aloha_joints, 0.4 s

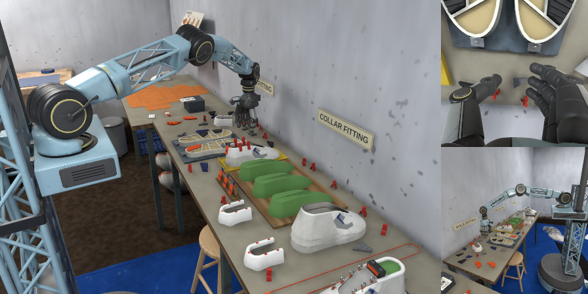R joints -16 73 21 48 -22 63 -53, 885 376 66, -2 0 -100, 7 100 0, 54, tips 0 -39 176, 30 38 178, 0 38 178, -30 38 178. Torso joints 626. Base. Camera 66 -983 717, 39 81 -44, 89 -45 -3
[-0.284, 1.275, 0.370, 0.835, -0.391, 1.099, -0.918, 0.35, 0.000, -0.039, 0.176, 0.030, 0.038, 0.178, 0.000, 0.038, 0.178, -0.030, 0.038, 0.178, 0.626, 0.000, 0.000, 0.000]

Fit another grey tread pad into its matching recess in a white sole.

[-0.327, 1.411, 0.397, 0.581, -0.421, 1.202, -1.134, 0.34, 0.000, -0.039, 0.176, 0.030, 0.037, 0.178, 0.000, 0.037, 0.178, -0.030, 0.037, 0.178, 0.626, 0.000, 0.000, 0.000]
